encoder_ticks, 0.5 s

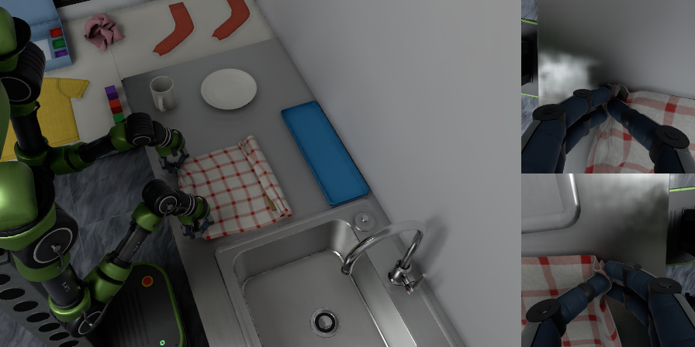R joints -30 -12 133 -19 -85 -155, 387 -87 40, 0 0 -100, -100 0 0, 0, tips 0 -8 145, 12 5 147, -12 4 146. L joints -13 -19 135 -13 -78 -162, 384 176 18, 0 0 -100, 99 12 0, 0, tips 0 8 146, 12 -6 148, -12 -7 148. Torso joints 660. Base. Camera 335 -793 1334, 18 53 -83, 94 -34 -1
1711,1911,3565,1834,1076,286,0,0,-8,145,12,5,147,-12,4,146,1900,1834,3583,1899,1161,207,0,0,8,146,12,-6,148,-12,-7,148,660,0,0,2048

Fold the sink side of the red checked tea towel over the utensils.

1711,1911,3566,1834,1076,286,0,0,18,130,12,-17,136,-12,-15,136,1901,1854,3602,1902,1121,198,0,0,-18,130,12,16,136,-12,16,136,659,0,0,2048
